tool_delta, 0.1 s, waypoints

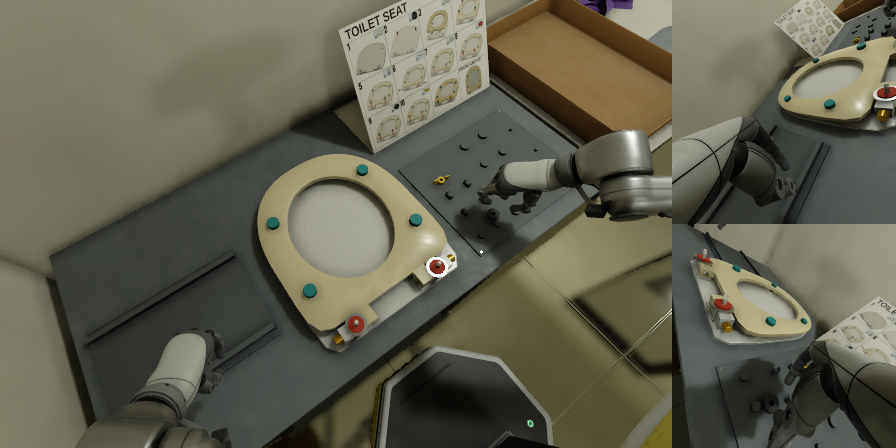R 337 668 379, -2 100 1, -93 -3 36, 23, tips 15 23 122, 17 78 123, 7 47 80, -11 43 71. L -225 605 51, 0 100 0, 7 0 -100, 5, tips 16 -35 135, 17 -65 135, 7 -47 81, -11 -43 71. Base. Camera 711, -4 89 46, 100 4 0

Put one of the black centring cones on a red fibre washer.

R501500533499500500501t500500500i500500500m500500500r500501500 L499500500500500499501t500501500i500500500m500500500r500500499 B500500500
